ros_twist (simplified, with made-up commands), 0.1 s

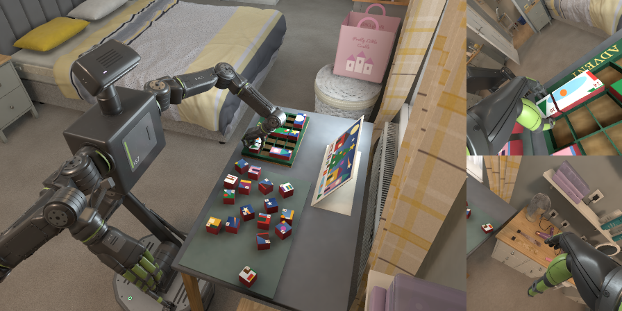R 352 -409 1177, 0 -1 -100, 100 0 0, 96, tips 15 -12 123, 21 106 124, 4 106 125, -13 107 122, -28 104 102. L 342 476 814, 0 2 -100, 100 0 0, 50, tips 15 -14 124, 24 -79 126, 6 -79 126, -10 -40 60, -21 -39 54. Base. Camera 739 -706 1909, -29 67 -68, 93 36 -4

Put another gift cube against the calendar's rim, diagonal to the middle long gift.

right_twist: {linear: {x: 0.000, y: 0.000, z: 0.000}, angular: {x: 0.00, y: 0.00, z: 0.00}}
right_gripper: {position: 0.096}
right_thumb: {thumb_x: 0.000, thumb_y: 0.000, thumb_z: 0.000}
right_index: {index_x: 0.000, index_y: 0.000, index_z: 0.000}
right_middle: {middle_x: 0.000, middle_y: 0.000, middle_z: 0.000}
right_ring: {ring_x: 0.000, ring_y: 0.000, ring_z: 0.000}
right_little: {little_x: 0.000, little_y: 0.000, little_z: 0.000}
left_twist: {linear: {x: 0.008, y: -0.011, z: 0.120}, angular: {x: 0.00, y: 0.00, z: 0.00}}
left_gripper: {position: 0.055}
left_thumb: {thumb_x: 0.000, thumb_y: 0.000, thumb_z: 0.000}
left_index: {index_x: 0.000, index_y: 0.000, index_z: 0.000}
left_middle: {middle_x: 0.000, middle_y: 0.000, middle_z: 0.000}
left_ring: {ring_x: 0.000, ring_y: 0.000, ring_z: 0.000}
left_little: {little_x: 0.000, little_y: 0.000, little_z: 0.000}
cmd_vel: {linear: {x: 0.000, y: 0.000}, angular: {z: 0.00}}
